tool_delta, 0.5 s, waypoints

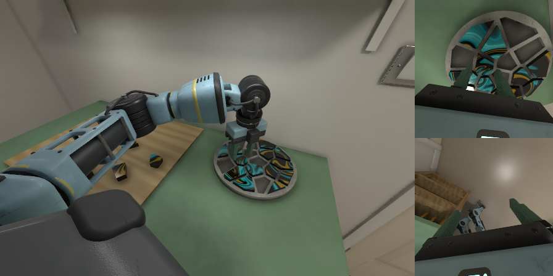R 459 280 -254, -1 100 0, 34 0 -94, 110. L 113 363 384, 0 100 0, 92 0 40, 50. Base. Head 40 38. Camera 422, 0 61 79, 100 0 0

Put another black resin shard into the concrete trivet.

R500500500 L535404476500499492508 B500500500
